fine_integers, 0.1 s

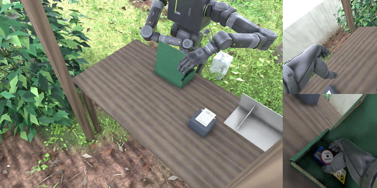R 256 165 850, 0 0 -100, 98 20 0, 71, tips 15 4 125, 21 89 126, 4 89 125, -13 90 122, -27 89 109. L 468 320 1153, 13 -22 -97, -89 41 -21, 72, tips 15 -3 124, 21 -90 125, 4 -90 125, -12 -91 122, -27 -93 108. Base. Camera 1213 697 1898, -46 -44 -77, -69 72 -1
25625,16487,84979,19919,24276,-21,7061,1505,372,12460,2134,8945,12577,399,8920,12542,-1268,9019,12180,-2669,8872,10925,46763,32018,115293,16542,-26347,3998,7205,1471,-322,12403,2119,-9030,12543,422,-9026,12503,-1220,-9108,12155,-2745,-9298,10772,0,0,0

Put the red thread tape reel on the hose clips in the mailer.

25585,16368,89690,19963,24265,-31,7054,1514,344,12462,2130,8966,12575,403,8940,12544,-1263,8998,12172,-2745,9197,10796,46741,32005,115324,16542,-26349,4008,7203,1476,-327,12405,2115,-9025,12537,425,-9042,12505,-1217,-9126,12155,-2816,-9244,10773,-4,7,-2
